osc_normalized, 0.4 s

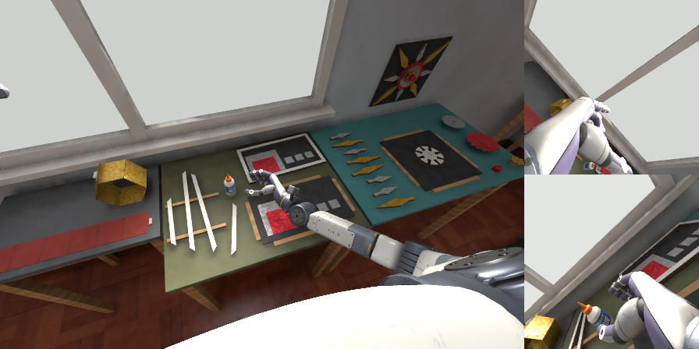R 578 -124 94, 46 87 -18, 88 -47 0, 59, tips 14 10 124, 21 84 125, 4 84 125, -12 85 122, -28 87 109. L 480 234 574, 51 -84 -18, -79 -54 28, 72, tips 15 12 123, 15 -106 124, 6 -44 74, -10 -40 66, -21 -39 59. Base. Camera 122 -23 726, 59 -19 -78, -30 -95 0

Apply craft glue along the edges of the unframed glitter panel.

[0.107, 0.209, -0.077, 0.000, 0.000, 0.000, -0.24, 0.000, 0.000, 0.000, 0.000, 0.000, 0.000, 0.000, 0.000, 0.000, 0.000, 0.000, 0.000, 0.000, 0.000, 0.000, 0.000, 0.000, 0.000, 0.000, 0.000, 0.000, -0.49, 0.000, 0.000, 0.000, 0.000, 0.000, 0.000, 0.000, 0.000, 0.000, 0.000, 0.000, 0.000, 0.000, 0.000, 0.000, 0.000, 0.000, 0.000]
